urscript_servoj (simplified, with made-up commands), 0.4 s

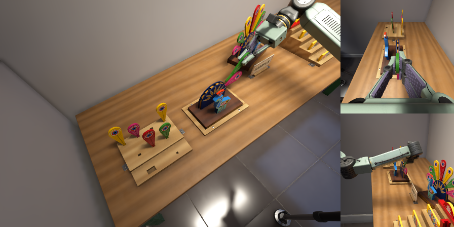R joints 78 81 -67 72 134 -96 108, 716 -235 179, 21 84 -50, 97 -24 0, 5. Torso joints 583. Base. Camera 541 300 602, 44 -35 -83, -72 -68 -9
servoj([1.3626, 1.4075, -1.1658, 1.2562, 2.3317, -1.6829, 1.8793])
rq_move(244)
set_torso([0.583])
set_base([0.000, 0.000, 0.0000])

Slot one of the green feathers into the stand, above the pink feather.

servoj([1.3572, 1.3877, -1.1706, 1.2791, 2.3230, -1.6581, 1.8879])
rq_move(255)
set_base([0.000, 0.000, -0.0004])
